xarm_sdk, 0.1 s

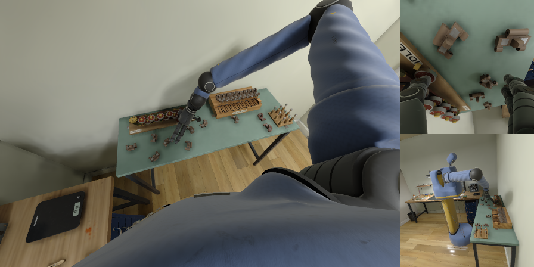R 616 -17 853, 8 49 -87, -93 36 12, 152, tips 0 -91 177, 15 90 178, -15 89 178. Base. Head -16 57. Camera 124 -25 1532, 52 -15 -84, -27 -96 0
arm.set_servo_cartesian([615.6, -16.7, 852.6, 172.4, 29.2, -114.7])
arm.set_gripper_position(850)
arm.move_thumb(0.0, -91.0, 176.6)
arm.move_index(15.2, 89.6, 178.4)
arm.move_middle(-15.2, 89.3, 178.4)
base.move(0.0, 0.0, 0.0)
head.move(-15.9, 57.0)

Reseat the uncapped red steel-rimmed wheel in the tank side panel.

arm.set_servo_cartesian([614.6, -17.0, 848.8, 172.4, 29.2, -114.7])
arm.move_thumb(0.0, -90.9, 176.8)
arm.move_index(15.2, 90.0, 177.6)
arm.move_middle(-15.2, 89.2, 178.4)
